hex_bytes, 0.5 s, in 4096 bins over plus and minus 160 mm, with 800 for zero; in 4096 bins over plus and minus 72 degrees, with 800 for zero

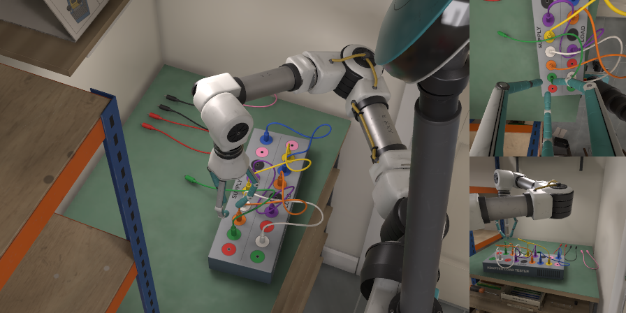R -20 1326 887, 0 100 0, 63 0 -77, 26, tips 0 -20 200, 17 10 200, -17 10 199. Base. Camera 1486, -1 79 61, 100 1 0

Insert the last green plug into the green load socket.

91224C9718D47F07BCD9C800800800800800800800800800800800800
